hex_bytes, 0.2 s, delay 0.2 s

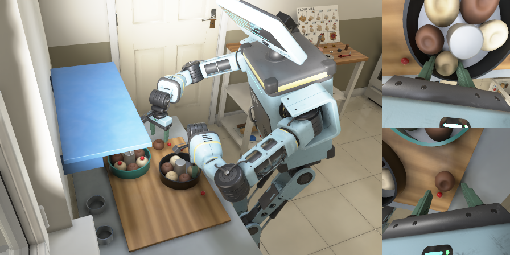R -88 973 1212, 0 100 1, -79 0 61, 69. L 74 999 1023, 0 100 0, -8 0 100, 50. Base. Camera 1052, 4 60 80, 100 -6 0

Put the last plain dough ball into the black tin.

8008008008008008005F27FF8008128008008007EA800800800
